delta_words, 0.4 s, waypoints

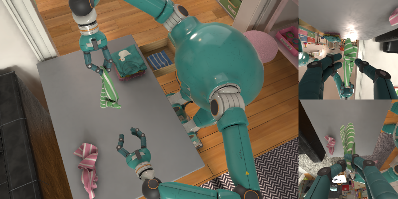R -156 680 503, 16 91 -38, 92 1 40, 0, tips 0 -3 145, 12 -1 146, -12 6 148. L -67 866 333, -40 25 88, -91 2 -41, 30, tips 0 24 146, 12 -23 147, -12 -22 146. Base. Camera 1740, 2 87 50, 100 -2 0

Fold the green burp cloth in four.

R right 0t500524485i500482490m500477488 L right 0 tipaway 0 open 1t500500500i500499500m500499500 B500500500
